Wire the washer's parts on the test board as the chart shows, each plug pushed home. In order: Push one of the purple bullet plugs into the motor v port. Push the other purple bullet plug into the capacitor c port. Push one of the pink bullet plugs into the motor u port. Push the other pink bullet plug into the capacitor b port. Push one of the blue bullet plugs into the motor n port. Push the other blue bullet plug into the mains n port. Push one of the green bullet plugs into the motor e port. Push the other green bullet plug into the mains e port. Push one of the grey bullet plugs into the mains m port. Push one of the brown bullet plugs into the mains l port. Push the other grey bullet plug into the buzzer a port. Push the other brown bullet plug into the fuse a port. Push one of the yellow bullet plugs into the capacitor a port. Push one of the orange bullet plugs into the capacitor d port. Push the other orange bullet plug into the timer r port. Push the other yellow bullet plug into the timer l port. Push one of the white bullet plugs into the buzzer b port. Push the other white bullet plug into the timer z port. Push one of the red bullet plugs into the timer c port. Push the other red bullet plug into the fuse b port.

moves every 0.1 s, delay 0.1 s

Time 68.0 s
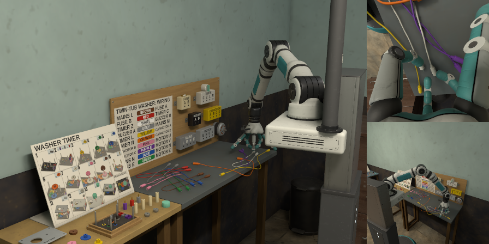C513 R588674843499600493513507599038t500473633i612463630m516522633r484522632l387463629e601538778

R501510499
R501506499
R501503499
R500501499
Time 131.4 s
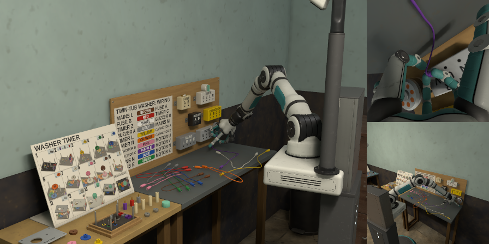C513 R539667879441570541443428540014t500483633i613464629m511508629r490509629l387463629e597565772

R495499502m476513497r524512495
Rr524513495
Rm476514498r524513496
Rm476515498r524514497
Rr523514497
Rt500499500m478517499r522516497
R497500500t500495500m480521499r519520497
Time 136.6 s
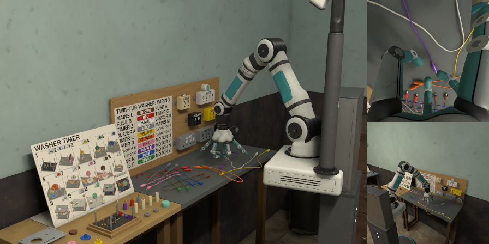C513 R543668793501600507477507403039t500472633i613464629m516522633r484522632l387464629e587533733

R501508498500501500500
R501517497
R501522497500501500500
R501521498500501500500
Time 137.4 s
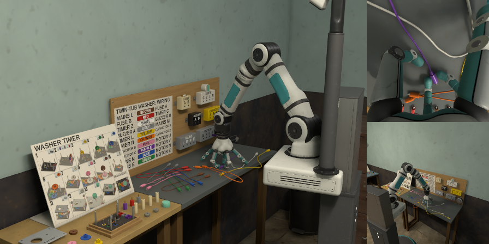C513 R543680791502600506475507403039t500472633i613464629m516522633r484522632l387464629e582537738

R501502500
Rt500502499m499499500r500499500
R501501500t500505500m497496501r503496501
Rt500509500m495494501r505493501
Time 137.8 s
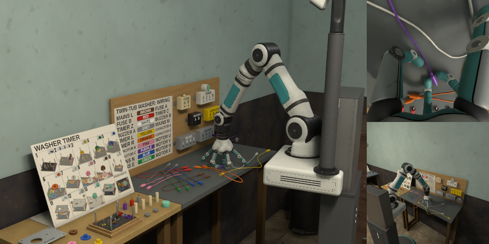C513 R543680791502600506475507403037t500473632i613464629m515521632r485522632l387464629e582538739

Rt500504500m498497501r502497501
Rt500504500m500501500r503496500
Rt500500499m499500500r501499500
Rt500502498i498500502m498498498r502498498l503501502
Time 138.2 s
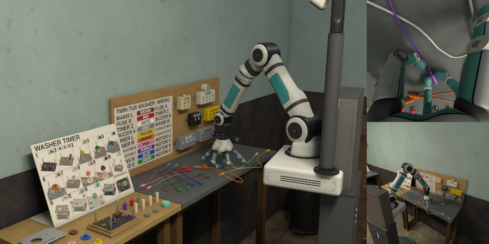C513 R543680791502600506475507403025t500480632i613464629m513517632r488517632l387464629e582538739

Rt500503497i494502505m496496498r502497498l506502505
Rt500504498r503497498l506502505
Ri494502505l506502505
Ri494502505m497498499r503498499l506502505
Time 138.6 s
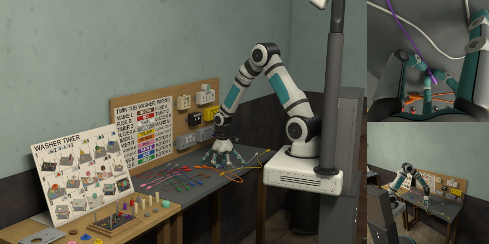C513 R543681792502600507475507403020t500484630i607466634m512514631r487514631l394466635e582538739

Rt500501500i494502505m496498499r504498499l506502504
Rt500502500i494502505l506502504
Ri494502505m496498498r504498498l506502504
Rt500502499i495501504r504497498l507502504
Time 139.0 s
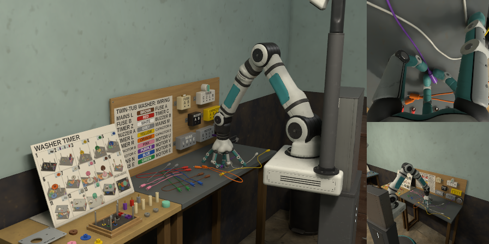C513 R543680792502600507475507403018t500485630i604466637m512513632r488514631l397467637e582538739

Rm495498498
Rt500502499l507502504
R501499499m495498498l507502504
R501497499r505498498
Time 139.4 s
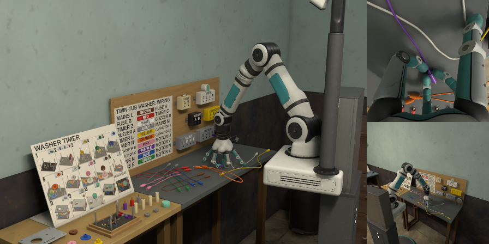C513 R543680792502600507475507403016t500486629i603467638m512512631r488512631l399467638e582538738

R501492499t500496504i511496490m498502502r503502502l490496493
R501486499t500495504i512496490l487496491
R501480500t500495504i510497492m497502501r504502501l488496491
R501477500t500499501m496502500l494498495
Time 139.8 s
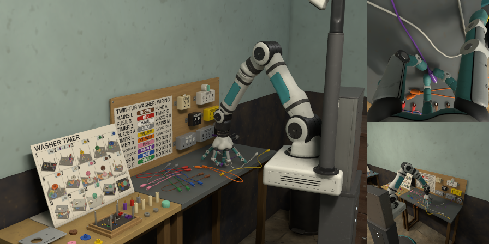C513 R543675791502600507475507403021t500482633i610464632m513514634r488514634l390464631e584535736

R500480500i503499497m495501499r504501499
R500485500t500501499m495501498
R500491500m494500498r505500498
Rm494500497r505499497
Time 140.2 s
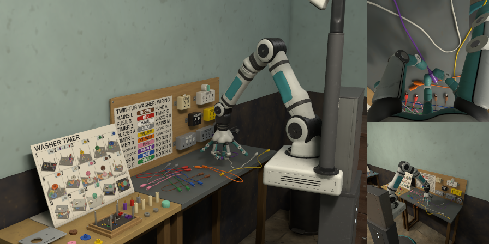C513 R543668792502600507475507403021t500482633i613463629m512515634r488515635l387463629e587533733

Rr506499497
Rr506498497
Rm494500497r506498497
R501497500m493500497r507498496
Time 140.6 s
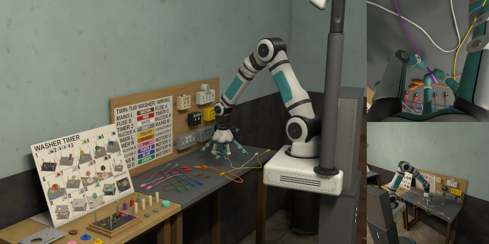C513 R543668791502600507475507403021t500483633i613463629m512514633r488515634l387463629e587532733

R502484504499503501500m493499497
R504471510498507501500r507498496
R507465520496513502500m492499497
R509467531493520503500r508498496
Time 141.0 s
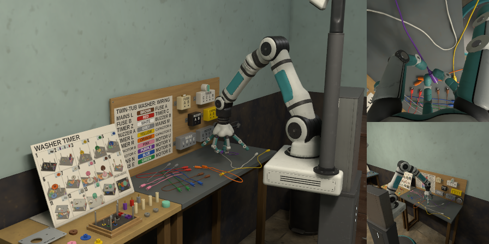C513 R544658796500600503465503407020t500483633i613463629m512514633r488515633l387463629e591530731

R510473538492524504500
R511480541492526505500r508497496
R511484541493527506500m491499497
R511487542493528506500r509497496
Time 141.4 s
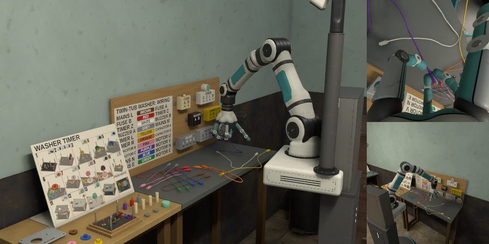C513 R547649811494600494436491424020t500483633i613463629m512514633r488515633l387463629e593533737

R511490542494528507500m491499496
R511492542495527508500
R510494542496527509500
R510495542497528509500m490500496r510497495
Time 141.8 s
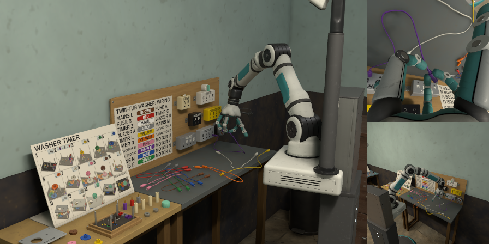C513 R552645832477597490411475463020t500483633i613463629m511514633r488514633l387463629e597541751

R509497542498528509500
R508498543500528510500
R507499543501527510500
R506500542501527510500m490500495r511497494
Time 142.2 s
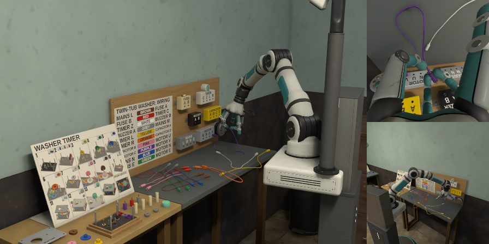C513 R554644849463593499407463498019t500483633i613463629m511514633r489514633l387463629e600546758

R504502542502527510500m489500495
R502504543503527509500
R499505542504525508500
R496507540505522507500
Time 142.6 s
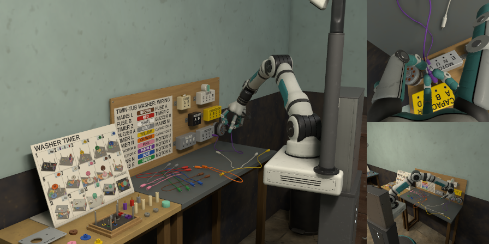C513 R555646871454586520421450536019t500483633i613463629m511514633r489514633l387463629e603554766

R491508533504517505500r512497494
R486508525503511503500m488500495
R486505516502505501500
R489501509
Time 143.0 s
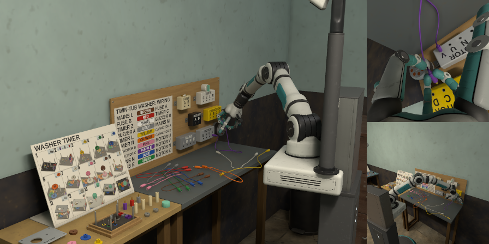C513 R550650883454583531432445547019t500483633i613463629m511514633r489514633l387463629e601561770

R491498505
R493497503
R496496502m487500495r513497494
R499497500
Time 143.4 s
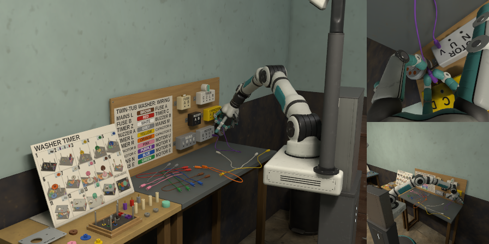C513 R547649886454583532432444547019t500483633i613463629m511514633r489514633l387463629e598565772

R502495498501500501500
R503493498r513497493
R504491498501500501500t500501500
R503489499501500502500m486500494
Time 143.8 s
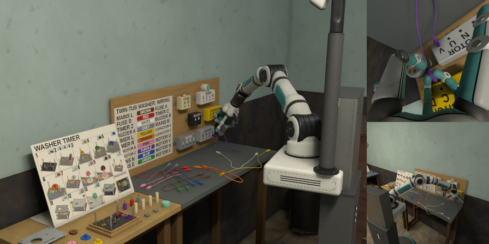C513 R547648886454583532432444547019t500483633i613463629m511514633r489514633l387463629e599564771

R503489499502500502500
R503490499r514498493
R504492497501500501500r514498492
R506493495t500499501m485500493
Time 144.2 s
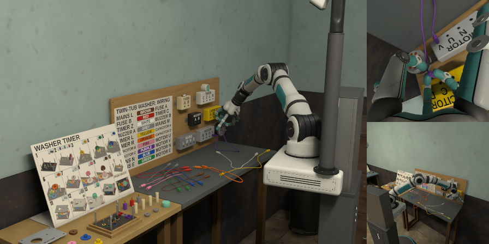C513 R548645886452581533433442546018t500484632i613463629m511514633r489513633l387463629e600562770

R508493493498500498500t500498501
R508493492496500494500
R504494494494500492500m485498492
R501494496494500491500
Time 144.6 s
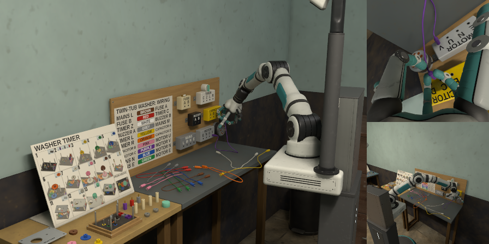C513 R551643883457585530430447548020t500482633i613463629m511515634r489513633l387463629e600560769

R501496497496500494500
Rm485497492
Rm485497491r515499492
Rt500501500
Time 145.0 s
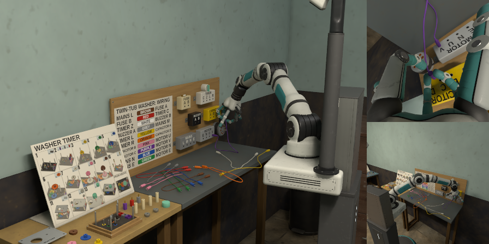C513 R552642883463589526427454550020t500482633i613463629m511515633r489513633l387463629e599562770

hold
Rm484496491
R500499498r515500492
R500498497
hold
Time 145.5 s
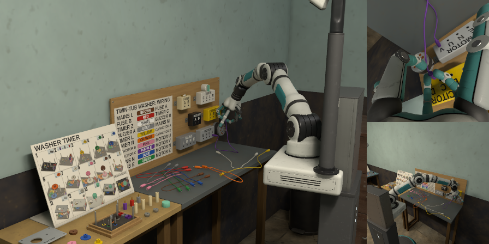C513 R552642883463589526427454550019t500483633i613463629m511515633r489513632l387463629e599562770

Rt500500499m484495490
Rr516500492
hold
hold
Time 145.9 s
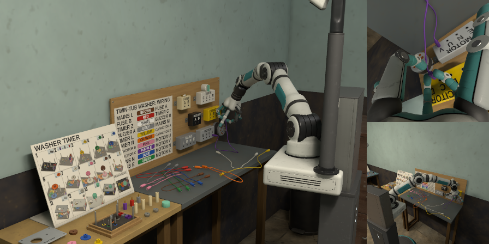C513 R552641882463589526427454550019t500483632i613463629m511515633r489513632l387463629e599561770

R496496501500497500500r516500493
R492495503500495500500m483494490
R492496504500496500500t500500501r517500493
R494498503
